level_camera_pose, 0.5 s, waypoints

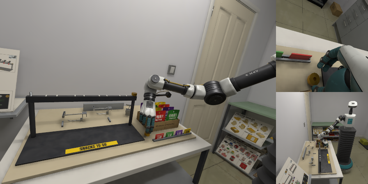R 101 323 586, 0 100 0, -4 0 -100, 38, tips 15 20 125, 24 73 125, 6 73 126, -10 40 66, -21 39 60. Base. Camera 1230, 3 24 97, 99 -14 0
R525581396500600500496500400038t500500500i500500500m500500500r500500500l500500500 B500500500

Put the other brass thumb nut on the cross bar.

R525588397500600500496500400038
